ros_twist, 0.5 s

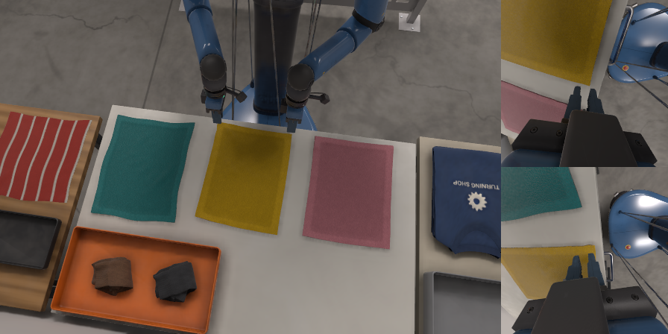R 289 -151 906, 24 1 -97, -97 0 -24, 16. L 289 102 907, 24 0 -97, -97 0 -24, 16. Base. Camera 822 53 2039, -31 -6 -95, -14 99 -1

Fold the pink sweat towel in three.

right_twist: {linear: {x: 0.000, y: 0.000, z: 0.000}, angular: {x: 0.00, y: 0.00, z: 0.00}}
right_gripper: {position: 0.016}
left_twist: {linear: {x: 0.000, y: 0.000, z: 0.000}, angular: {x: 0.00, y: 0.00, z: 0.00}}
left_gripper: {position: 0.016}
cmd_vel: {linear: {x: 0.002, y: 0.028}, angular: {z: 0.000}}
